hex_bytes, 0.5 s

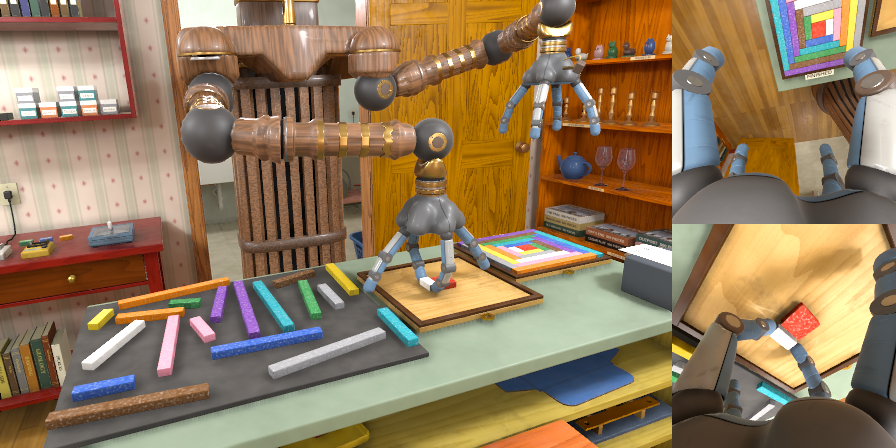R 175 384 907, 0 100 0, 36 0 -93, 38, tips 0 -30 179, 135 0 166, 0 28 178, -135 0 166. L 533 121 1233, 0 100 0, -59 0 -81, 195, tips 0 110 179, 110 0 179, 0 -110 179, -110 0 179. Camera 418, -1 27 96, 100 4 0

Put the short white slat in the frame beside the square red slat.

8137FB81A800800800D178007E680D80080080080081180D800800800800800800800800800000800800800800800800800800800800800800
